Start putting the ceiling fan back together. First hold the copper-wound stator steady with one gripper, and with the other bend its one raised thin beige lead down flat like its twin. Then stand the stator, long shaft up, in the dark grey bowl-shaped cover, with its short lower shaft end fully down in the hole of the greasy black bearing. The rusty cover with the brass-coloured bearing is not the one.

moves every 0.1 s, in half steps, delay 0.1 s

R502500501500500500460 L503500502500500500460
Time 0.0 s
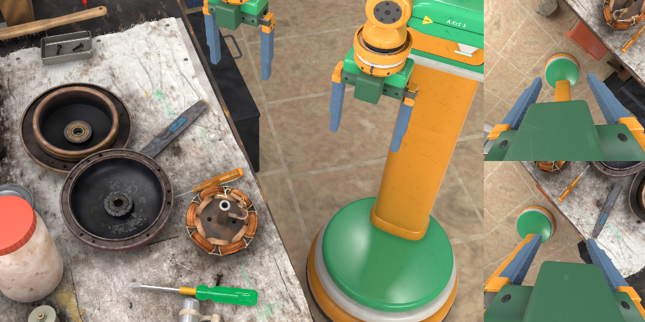C550 R497663433500600499411500545080e496608484 L540664396500600500411500547080e590612385

R502502494499498502460 L500502500502498504460
R499506480498496503461 L497504498502496511460
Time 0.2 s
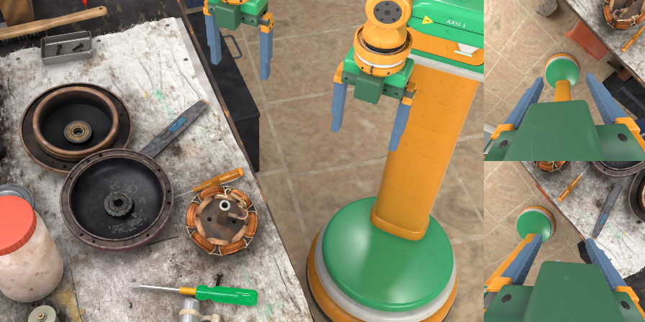C550 R496663432500600499411500545066e496608484 L540664396500600501411499546063e590612385

R497512462497492505500 L495508494505492518460
R494518448496488507500 L488510492509490526465
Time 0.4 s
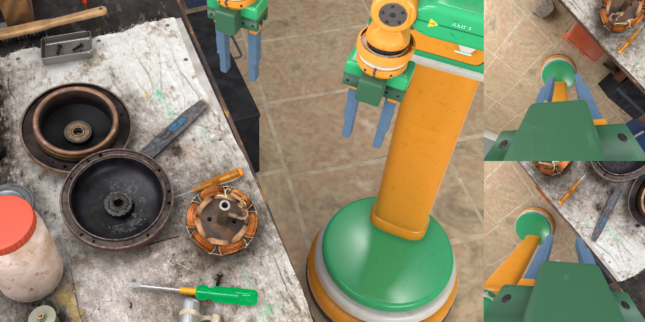C550 R496665428498600499409499542038e496605480 L539665395492600502410492543014e594613382

R492522434492484509500 L486510493510488531500
R490522426490482510500 L486510493511486534500
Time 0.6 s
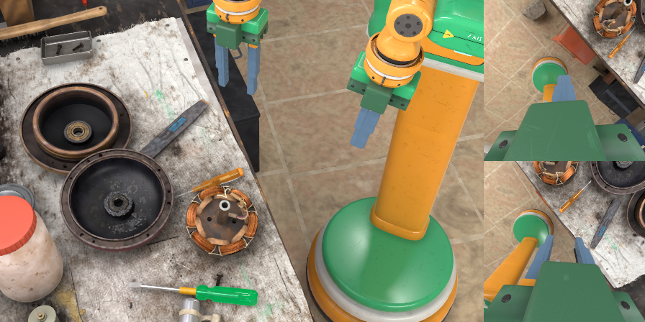C550 R495668421496600497407497537038e496603474 L537666394480598506410480539000e599615378

R488524422490482510500 L484512492512486532500
R487526419489482512500 L484512492512486532500
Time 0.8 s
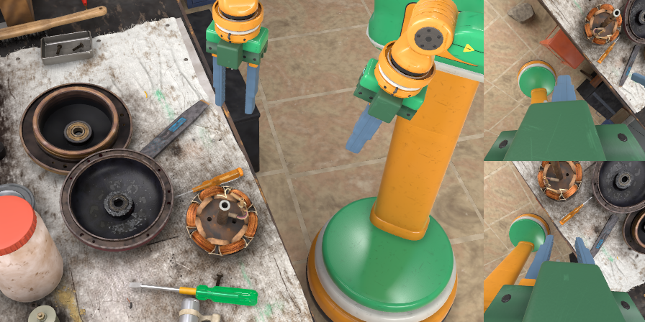C550 R494671412493600494405495530038e497601466 L535668393468594509411467532000e604618375

R487524419488482511500 L484510492511486534500
R487524419488480511500e499516441 L484508492511486534500
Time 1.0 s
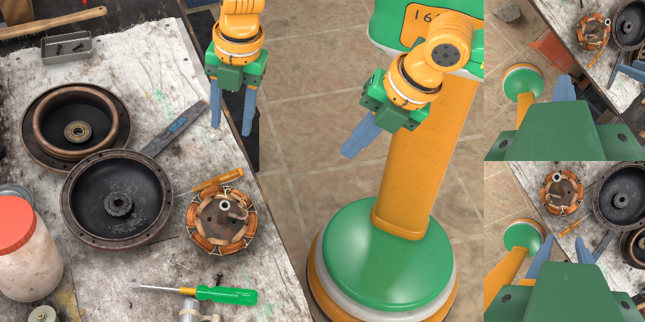C550 R493673405490599491404493525038e497601462 L533669392458590510414457528000e606620373

R487522426489482512500e494528448 L485508490510486531500
R492520434490486510500e494530455 L485508490510486531500
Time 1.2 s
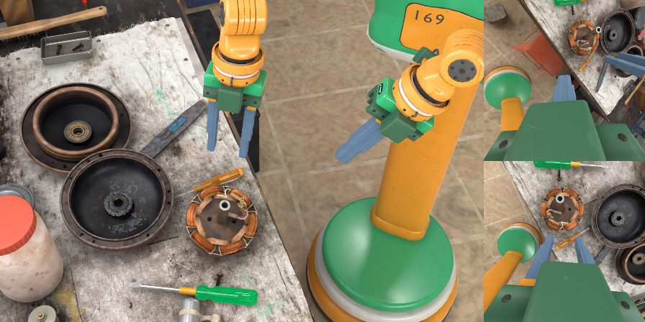C550 R492677394487598487402489517038e497604453 L531670391444582511420443519000e614626371

R494516448492488509500 L488506492509490526500
R494510462493490507500 L493504496507492519500
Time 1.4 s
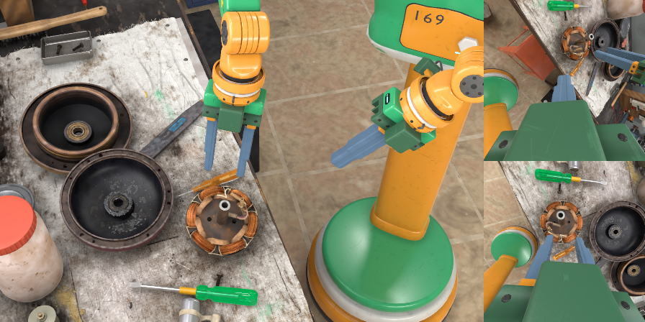C550 R491679388485597484402487513038e497606448 L529670390435575512426434514000e618629370

R496504478 L498502499502494511500
R500500490496498502500
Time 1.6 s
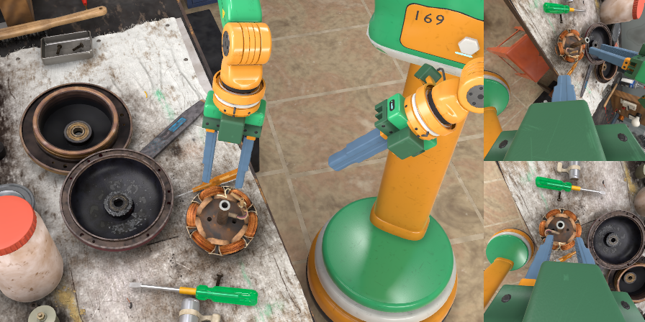C550 R490680385484597482402486511038e497607446 L529671389431572511429431511000e619631370

R503500499
hold
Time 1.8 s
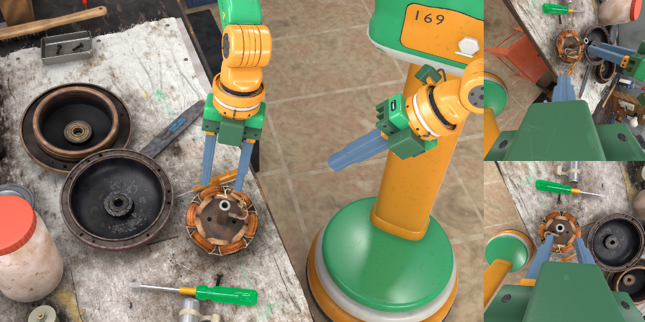C550 R491680385484597481402485511038e497607446 L529671389431572511429430511000e619631370

hold
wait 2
R503498502 L503500502
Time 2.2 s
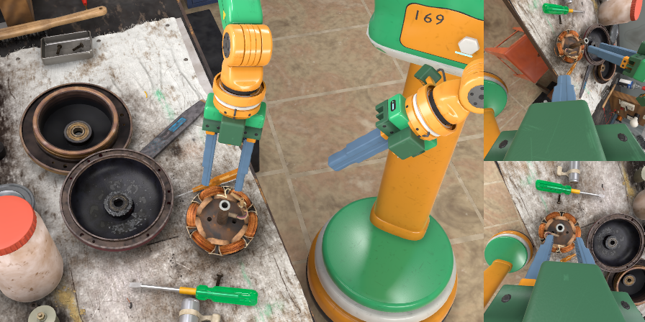C550 R491680385484597481402485511038e497607446 L529671389431572511429431511000e619631370

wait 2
R502502501 L504500501
R506516495498500499500
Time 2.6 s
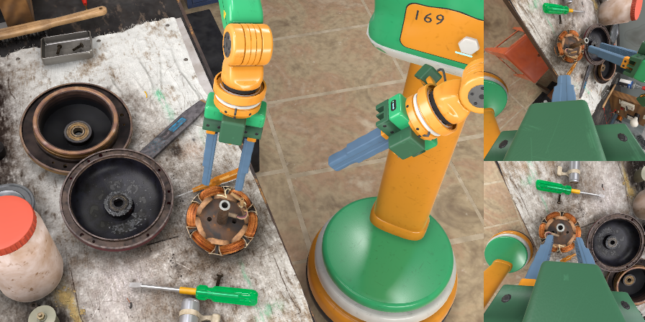C550 R491680385484597481402485511038e497607446 L529671389431572511429431511000e620631370

R508532488
R503544485498498499500
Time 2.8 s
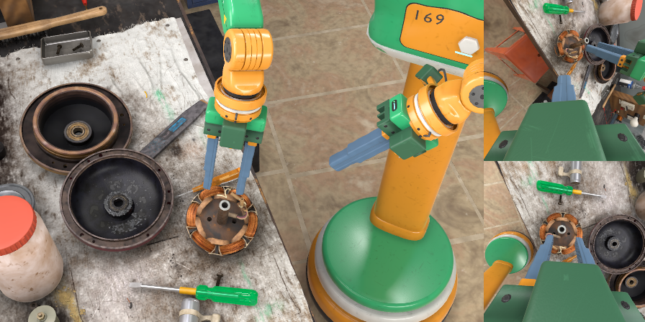C550 R491682384484597480402486511038e497608446 L529671389431572511429431511000e620631370

R499550487
R497546491 L501500503
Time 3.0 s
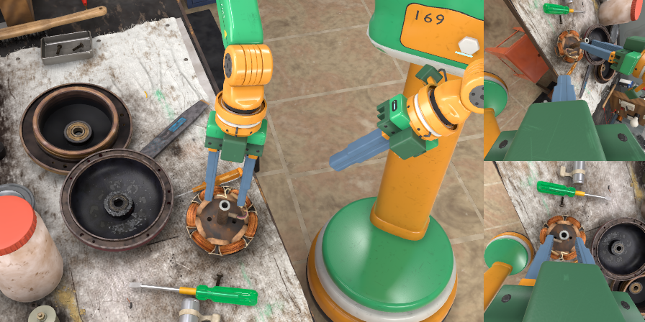C550 R491688382485597480401487510038e497610443 L529671389431572511429431511000e620631370

R496536495
R498518499
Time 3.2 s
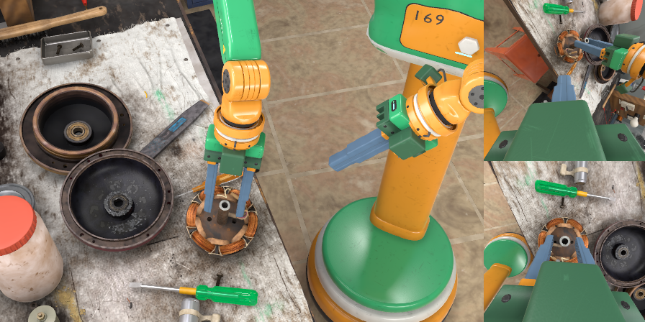C550 R491693381485597480401487510038e497613441 L529671389432572511429431511000e620631370

R502504501
hold
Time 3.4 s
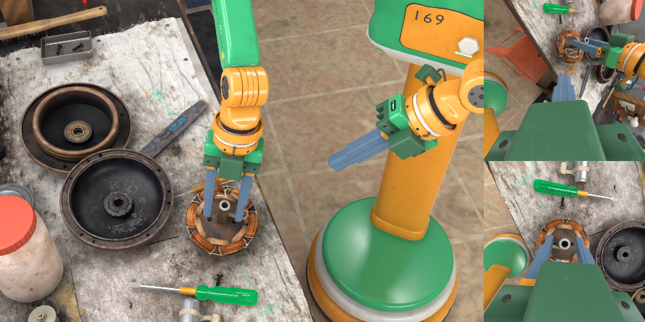C550 R490694381485597480401487510038e497614440 L529671390431572511429431511000e620631370

hold
R502500501500500500462
hold
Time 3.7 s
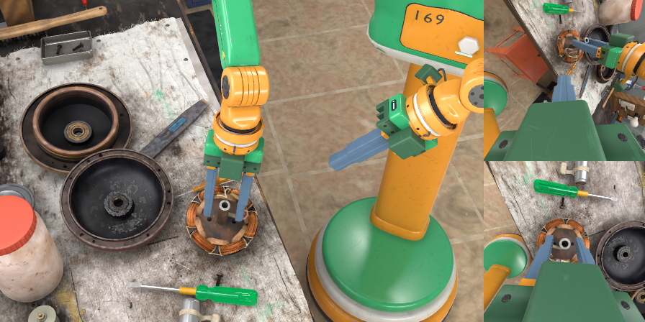C550 R490694381485597479401487510038e497614440 L529671390431572511429431511000e620631370

hold
hold
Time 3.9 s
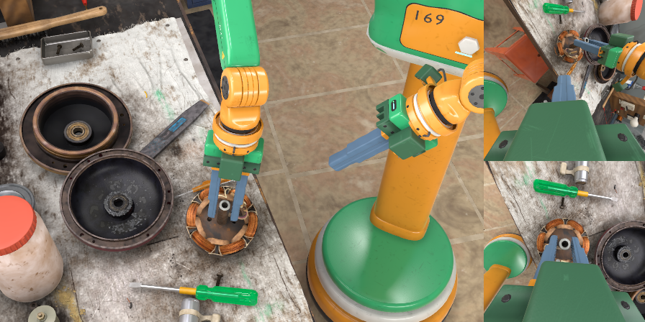C550 R490694381485597480401487510017e497614440 L529671389431572511429431511000e620631370

R503496502 L502500501502500501500
R504484501499502502500 L494502498503498507500
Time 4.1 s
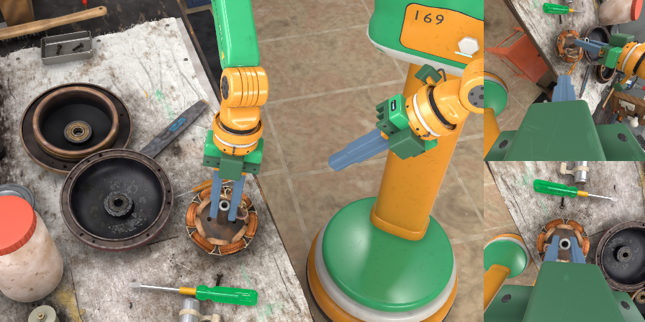C550 R490694381485597480401487510017e497614440 L529671389431572511429431511000e620631370

R504466501497504501500 L486504495504494512500e503512499
R504446501493506503500 L476508493507490522500e504526501
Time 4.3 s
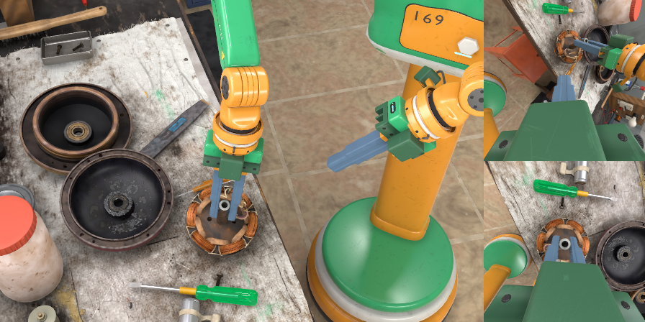C550 R490693380485597479402487511017e497613441 L527671389429570511431428509000e620633370

R504430501490510508500 L468510490509488530500
R506438499488512511500e502480516 L465512488509486533500
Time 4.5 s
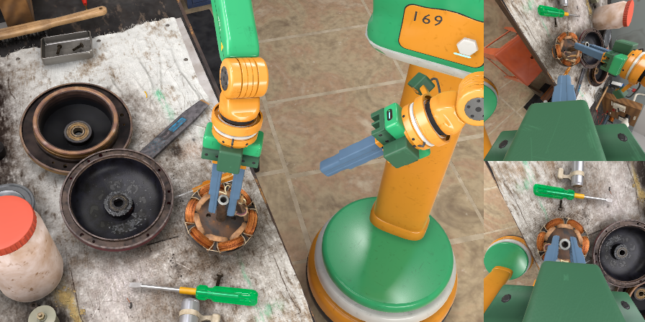C550 R490687380483596477402486515017e497609444 L523673387423563510437422504000e621637370

R504454498486512510500e497494515 L463512487509486533500
R502468497487512505500 L459512486511486534500
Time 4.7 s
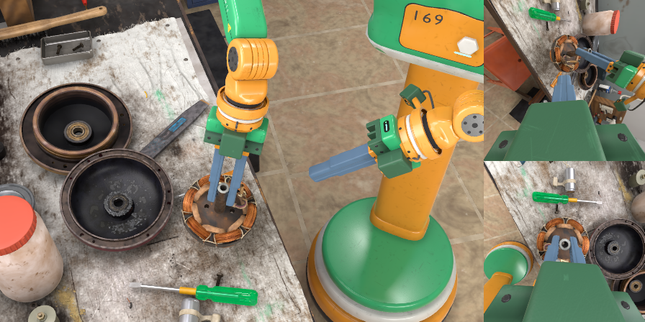C550 R490682380479594474403483519017e497608445 L520673386417555509445417499000e621640370

R503476499492508504500 L459512486510486536500
L463512487511484534500
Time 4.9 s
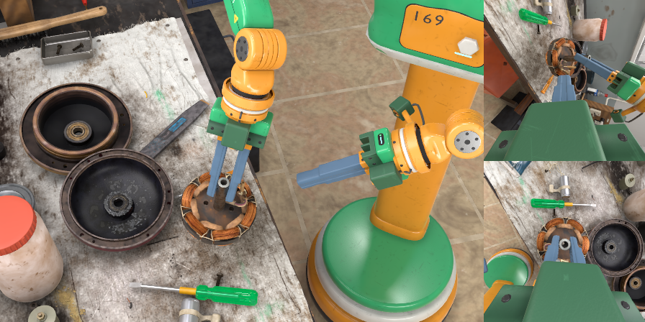C550 R490679380475592470405483525017e497607447 L514675384409541506459409491000e619652373

R505490503499502502500 L469512489510486531500
L477508491506488523500
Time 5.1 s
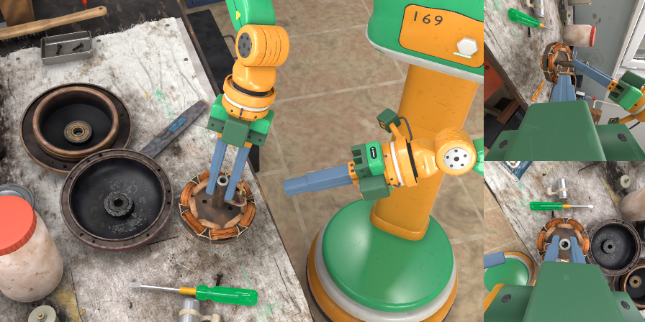C550 R490678380474592470405482526017e497606447 L509677382404529502471406485000e618661377

L487506494503492517500
L497502498
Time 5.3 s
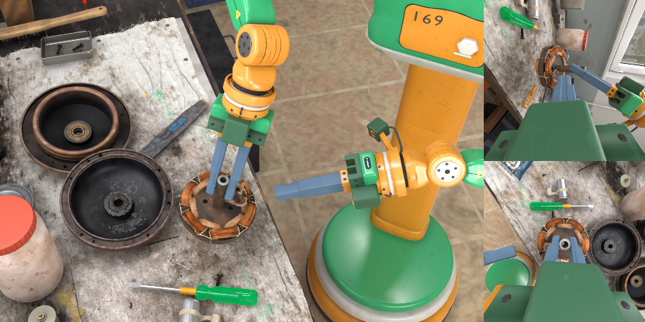C550 R490678380474592469405483527017e497606447 L507677382403523500477404483000e617664379

L502498501501498503500
L503498502
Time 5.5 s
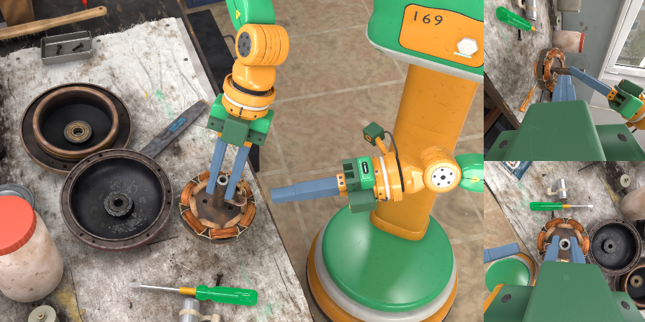C550 R490678380474592469405482527017e497606447 L506678381402520499481404482000e617666381

hold
hold
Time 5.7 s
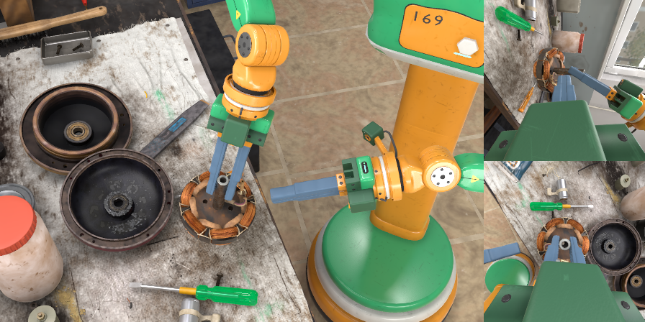C550 R490678380474592469405482527017e497606447 L506678381402520499481404481000e617666381

hold
R505494503501500503500
R507492504 L505498503
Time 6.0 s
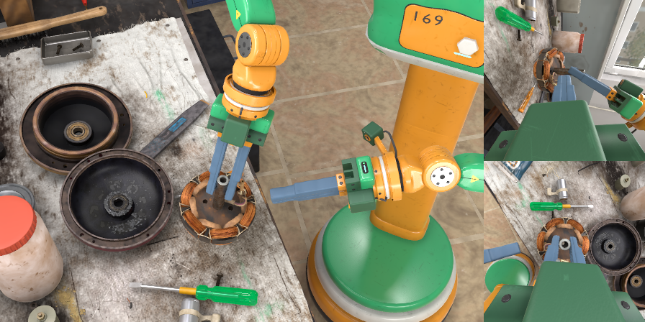C550 R490678380474592469405482527017e497606447 L506678381402520498481404481000e617666381

hold
R505492503
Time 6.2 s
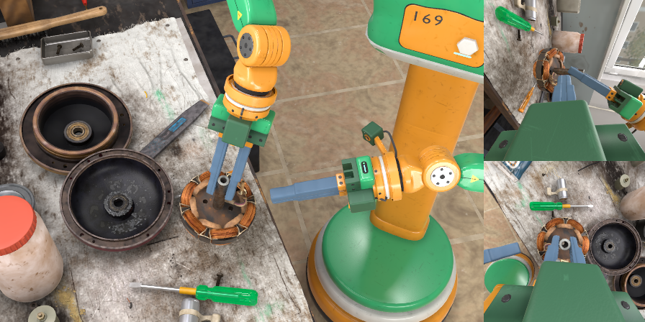C550 R490678380474592470405482527017e497606447 L506678381402520498481404481000e617666381

L505498503
hold
L497496505499498502500
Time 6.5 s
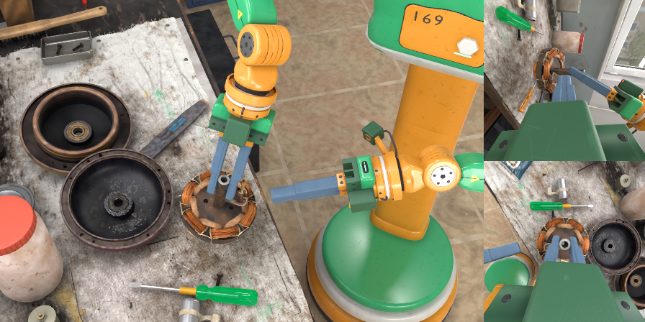C550 R490678380474592469405482527017e497606447 L506678381402520498481404481000e617666381

L482496509498494503500
L468496515498492503500
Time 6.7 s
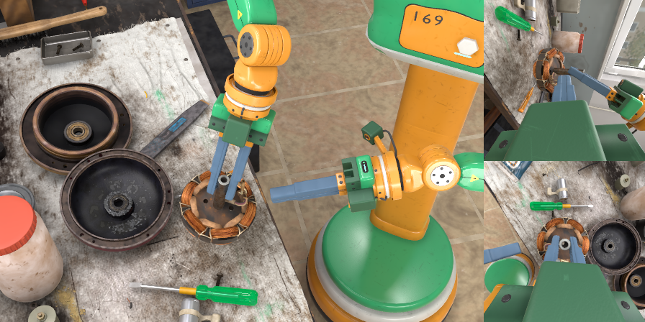C550 R490678380474592469405482527017e497606447 L505677381402519498482403481000e616667382

L464496517498492503500
L469494520
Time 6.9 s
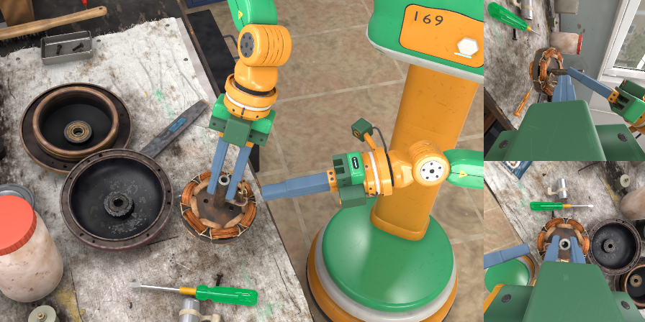C550 R490678380474592470405482527017e497606447 L500677383402518494484403482000e610671387

L478492521
L484492520
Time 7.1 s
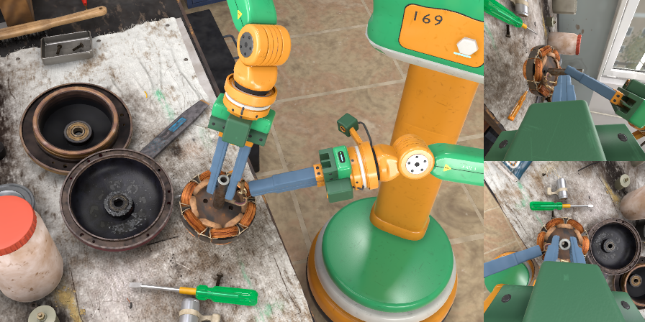C550 R490678380474592469405482527017e497606447 L497676385402517493484403482000e607672389

L487496520
L488498521
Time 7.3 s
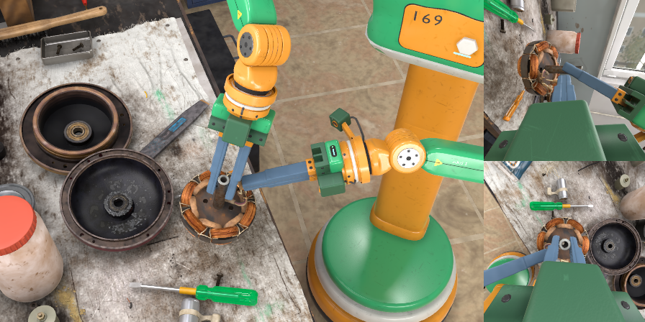C550 R490678380474592469405482527017e497606447 L495676386402517493484403482000e605672390

L488502521
L489508519
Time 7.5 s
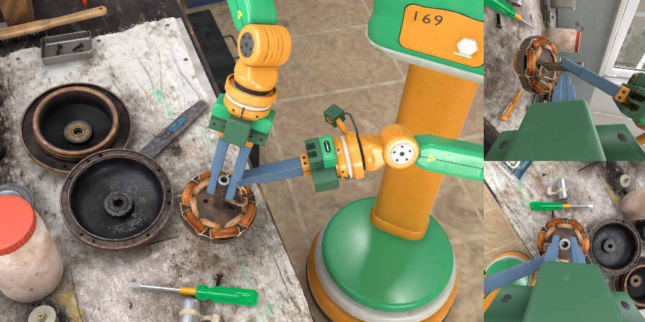C550 R490678380474592469405482527017e497606447 L493676388402517492484403482000e604673392

L492510516
L494512513
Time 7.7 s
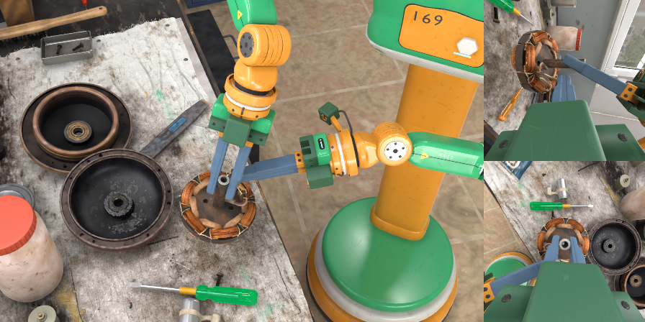C550 R490678380474592469405482527017e497606447 L491677390402517492485403482000e602673394

L498512511
L500510507
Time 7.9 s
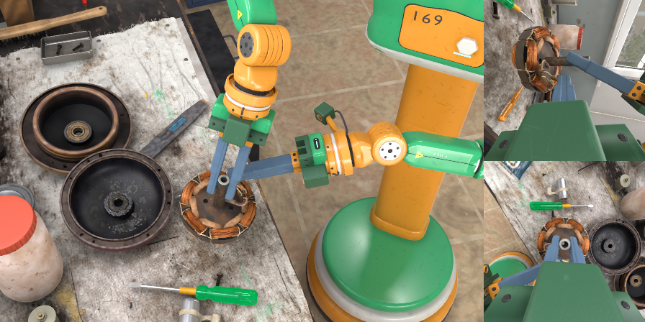C550 R490678380474592469405482527017e497606447 L490678392402517492485403482000e601674395

hold
L511496502
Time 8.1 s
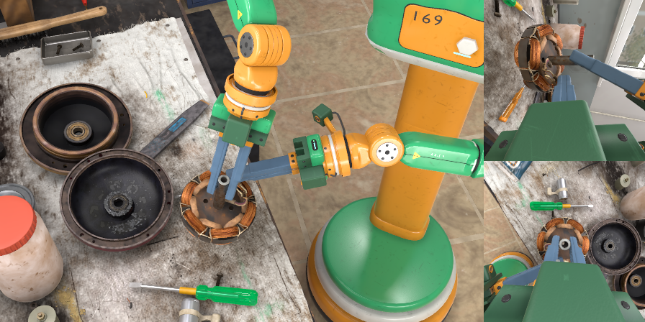C550 R490678380474592469405482527017e497606447 L489680392402517492485403482000e600674396

L522490503e513496487
L537484503e526500484
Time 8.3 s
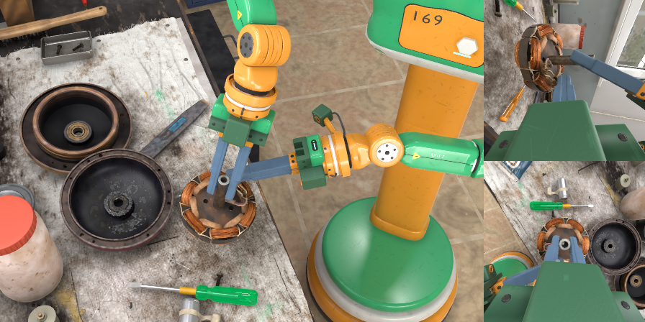C550 R490678380474592469405482527017e497606447 L490680392402517492485403482000e601675396

L553480504e540506484
L569480506e553510485
